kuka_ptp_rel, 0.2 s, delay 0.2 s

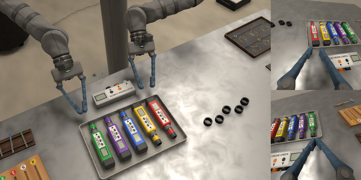R joints 75 36 -100 82 45 -37 -111, 746 -146 848, 72 27 -64, 35 -94 0, 0. L joints 65 26 -91 98 42 -92 -63, 658 89 850, 76 8 -64, 10 -99 0, 26. Camera 1248 -18 1566, -62 7 -78, 11 99 0

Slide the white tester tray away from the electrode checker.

R: PTP_REL {A1 0.28, A2 -1.80, A3 -0.57, A4 -2.88, A5 1.00, A6 1.30, A7 -1.19}
L: PTP_REL {A1 0.35, A2 -0.03, A3 -0.14, A4 -1.81, A5 -0.42, A6 2.23, A7 -1.29}
L: GRIP(0.0)
